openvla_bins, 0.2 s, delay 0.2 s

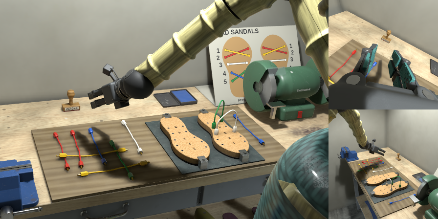R -199 -36 1467, -56 15 81, 78 -23 58, 41. Camera 1652, 8 -89 -46

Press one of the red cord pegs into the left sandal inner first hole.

106 154 135 135 144 144 94
